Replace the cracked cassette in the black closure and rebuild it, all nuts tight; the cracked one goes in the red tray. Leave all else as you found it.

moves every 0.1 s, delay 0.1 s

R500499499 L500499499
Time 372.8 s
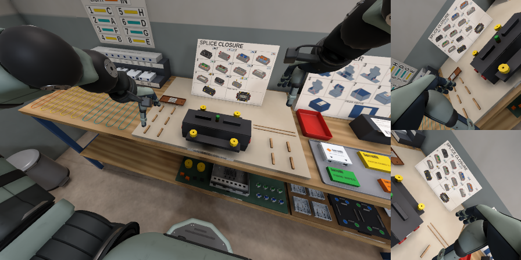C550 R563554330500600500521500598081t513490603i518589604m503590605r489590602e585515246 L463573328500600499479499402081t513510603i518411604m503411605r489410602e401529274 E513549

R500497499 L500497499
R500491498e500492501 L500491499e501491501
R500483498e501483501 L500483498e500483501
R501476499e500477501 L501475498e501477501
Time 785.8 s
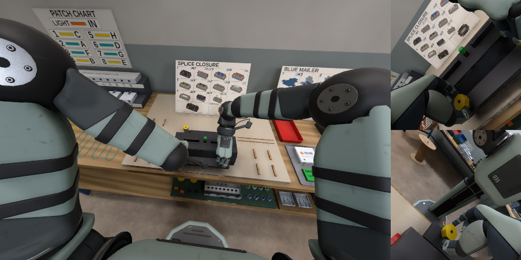C550 R528622313500600500483500401020t513517604i512562605m506536562r491533555e555531286 L487622316500600500500500400019t513483605i512439605m506463562r492466555e453518283 E506549

Rt500504500i500495500 Lt500495500i499500500
R500500499500501500500i500499500 L500500499t500499500i500501500
R500500499500502500500t500502500i501496499 L500500499500501500500t500495499i501507499
R500500499500503500500t500507499i501491498m500500499r500501499 L500500500500503500500t500490497i502513497m500500497r500500498e493503505
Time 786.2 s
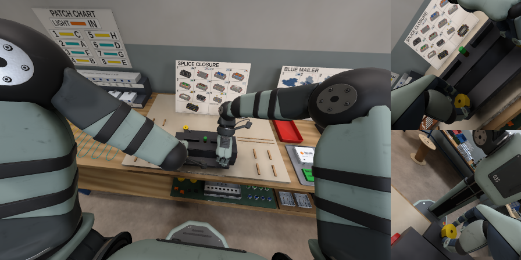C550 R527622313500600500483500402015t513520604i512558606m506536562r491533555e555531286 L487622316500600500499500400014t513479605i512440606m506463562r492466555e452518283 E506549

R500500499500506500500t501513497i502486496m500500497r500500497 L500499499500507500500t501486496i502515496e487504506
R500500499501520500500i502486496 L500499499500520500500r500500497
R500500499501534500500t502514496i502485496m500500497r500500498 L499499500501534500500t500485496i502515496m500500497
R500500499500541500500m500500497r500500498 L499499500501541500500r500500498
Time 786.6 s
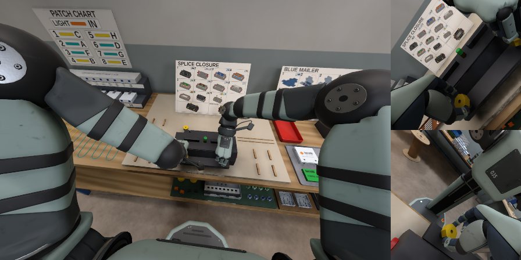C550 R527622313500600500463500407013t512521604i513556605m506536559r491534552e566532286 L487622316500600499479499402012t513478604i513443605m506463559r492466552e438521286 E506549

R500500499499543500500r500500498 L499499500501542500500m500500497r500500498
R500500499500544500500m500500497r500500498 L499499500500543501500
R501500499500546500500e548511482 L499499501500546501500m500500498r500500498e448536500
R501500499500548500500i502486496m500500497r500501498 L499500501500548500500
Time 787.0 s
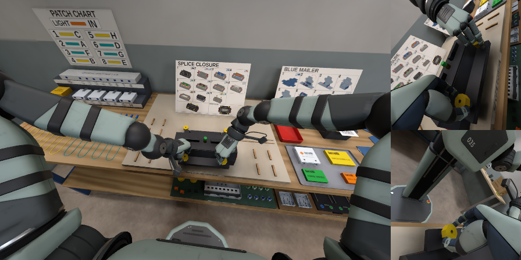C550 R527622313500600500420500440013t512521604i513556605m506536556r491534550e582535282 L488623316500600500432499427012t514478604i513443605m506463556r492466550e417531287 E506549

R501500499500549500500 L499500501500550500500m500500498r500499498
R501500499500550500500 L500500500500551500500
R501500498500550500500m500501499r500501499e520502481 L500500500500551500500
R501500498500551499500 L500500500500551500500t498486496m500499499r500499499
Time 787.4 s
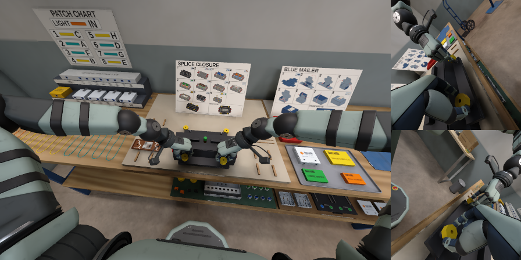C550 R527622313500600500400500506013t512521604i513556605m506536553r491535548e598538273 L488622316500600500401500489012t514478604i513443606m506463554r492465548e408540289 E506549

R501500498500551499500 L500500500500551501500
R501499498500549499500 L500500499500550501500
R501499497500546500500t504514497r500501499 L500500499500548501500
R500499497500544499500 L500500499500545501500
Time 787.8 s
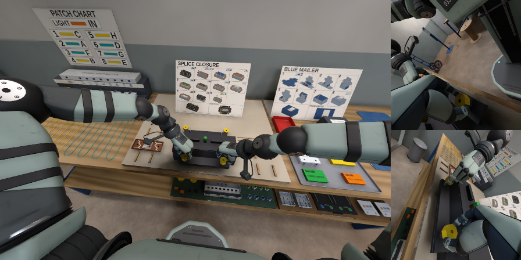C550 R528622313500600500430500571013t512522604i513557606m506537553r491536548e597533269 L488622316501600500418500557012t514477604i513442606m506462553r492464547e421538295 E506549

R500499497500543499500e436469511 L501500499500543501500
R499499497501542499500 L500500499500543501500
R499499498501539499500 L501501498500540501500
R499499498500535499500 L501501498501535501500
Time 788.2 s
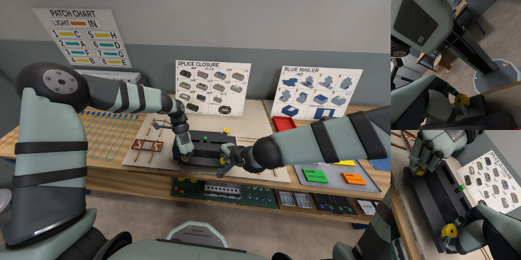C550 R528622312499600500484500599012t513522604i513557606m506537553r491536547e573521272 L488622316501600500467501595012t513477604i513442606m506462553r492464547e442533298 E506549

R500498498500524499500 L501500498501523501500
L500500499500510501500
R500499498
hold
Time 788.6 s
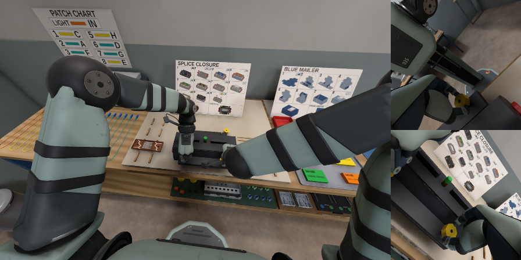C550 R528622312500600501519499598012t513522604i513558606m506537553r491536547e556517272 L488622316501600500501500600012t513477604i513442606m506462553r492464547e456531295 E506549

Rt502510497i502486496 Lt499489497i502514496
Rt501504499i501494499 L501500498t500495499i501506499
Rt500499500i500501500 Lt500501500i500499500
hold
Rt500499500 Li500499500e506500499
R500500499t500499500i500500499 Lt499500500i500499500
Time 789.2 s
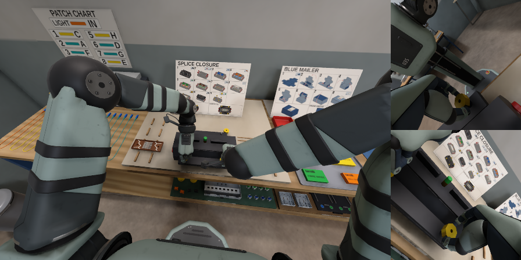C550 R528622312500600501519500598015t513521604i513560606m506537553r491536547e555517272 L488622316501600500501500600015t514479605i513441606m506462553r492464547e456531296 E506549

R500500499500499500500t500498500i500501500 L500500498500499501500t500502500i500498500
R500500499500497500500t500496500i500504500m500500502r500499502 L500500498500497500500t500504500i500496500
R500500499500495500500i500503500m500500505r500498505 L500499499500495500500t500505500
R500500499499483500500i500501500r500498505 L499499499500483500500t500503500m500500501r500500501
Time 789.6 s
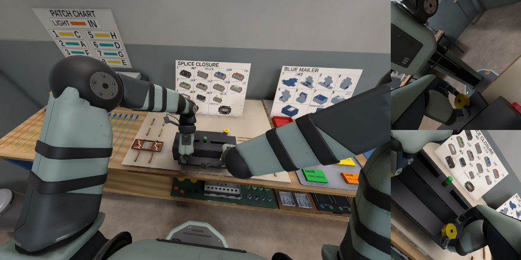C550 R528622312500600500517500599018t513519604i513561606m506537553r491536547e556517272 L488622316500600500499500600018t513481605i513439606m506462553r492464547e456531295 E506549

R500500499499467500500m499500505r500499505 L499499500500467500500i500500499m500501504r500501504
R500500499500459500500m499500505r500499504e577523500 L500499500500458500500i500501500m500500505r500502505
R501500499500457500500 L500499500500456500500m500500505r500502505
R501500499500455500500t500499500m500500502 L500499499500455500500m499500505r500501504
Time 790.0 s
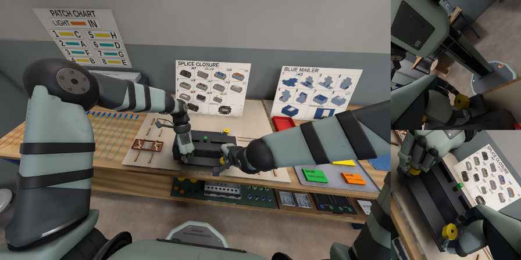C550 R528622312500600499478501598020t513517604i513563606m505537560r491534554e576522272 L488622316500600500461500592021t513484605i513437605m506463556r492466551e442532297 E506549

R500499500500453500500m500500501 L499499499500453500500r500500503
R499500500500451500500 L498499499500451500500m500501503
R499500500501449500500 L498499500500449499500m500500501
R499500500501448501500m500500501 L499499500501448499500m500500501e465505484
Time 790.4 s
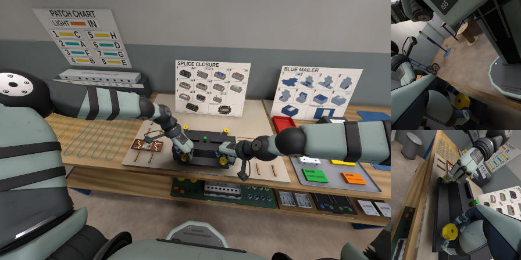C550 R527622313500600499417501556021t513516604i513563606m505537562r491533555e599536269 L487622316499600500408500539021t513484605i513437606m505464561r492466555e417535291 E506549

R500499499500448501500 L499498500501448500500
R500499499500448500500 L499499499500448500500
R500500499500448500500 L500499499500448499500
R500500499500449500500 L500499499501449499500
